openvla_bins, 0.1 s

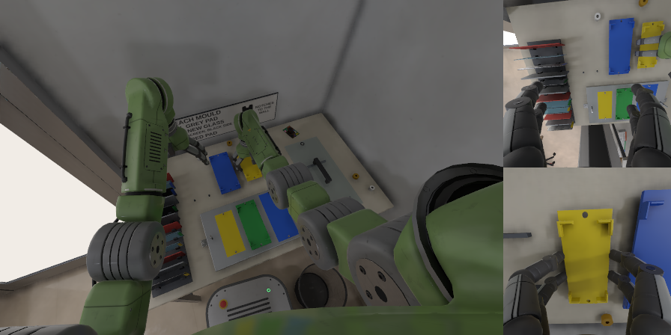R -15 -18 962, 0 53 85, -93 30 -19, 63, tips 18 -40 146, 18 39 146, -18 40 146, -18 -40 146. L -218 -17 685, 0 53 85, 97 -22 14, 126, tips 18 74 147, 18 -74 147, -18 -74 147, -18 74 147. Base. Head -15 58. Camera 820, 0 -53 -85

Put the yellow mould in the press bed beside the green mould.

128 127 125 128 128 128 98 128 128 128 128 128 128 128 128 128 128 128 128 128 128 128 128 128 128 255 128 128 128 128 128 128 128 128 128 128 128 128 128 128 128 128 128
